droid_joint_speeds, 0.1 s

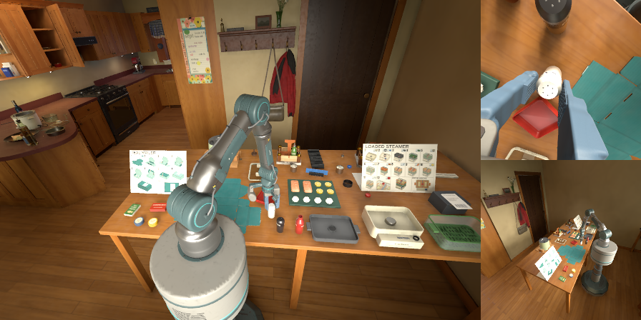R joints 30 52 117 0 11 -47, 431 -227 857, 0 0 -100, -29 96 0, 40. Torso joints 318. Base. Camera -411 -272 1730, 82 18 -55, 17 -98 -7

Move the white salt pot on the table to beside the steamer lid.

[-0.03, -0.27, 0.11, -0.01, 0.16, 0.04, 0.66, 0.000, 0.000, 0.000, 0.00]
